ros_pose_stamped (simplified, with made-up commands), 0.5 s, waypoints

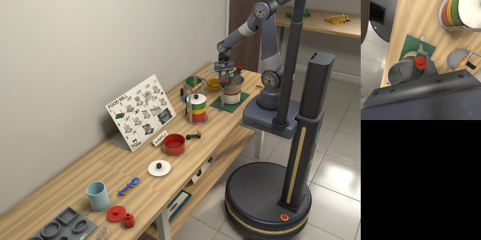R 382 -13 208, 0 1 -100, 75 66 1, 29. Base. Camera -468 1530 1182, 50 -64 -59, -81 -58 -5
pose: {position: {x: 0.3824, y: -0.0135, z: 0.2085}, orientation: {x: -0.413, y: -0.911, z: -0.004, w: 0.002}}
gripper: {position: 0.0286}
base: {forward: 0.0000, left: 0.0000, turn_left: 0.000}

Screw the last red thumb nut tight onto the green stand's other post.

pose: {position: {x: 0.3826, y: -0.0137, z: 0.2062}, orientation: {x: -0.857, y: -0.516, z: -0.002, w: 0.003}}
gripper: {position: 0.0005}
base: {forward: 0.0001, left: -0.0001, turn_left: 0.000}
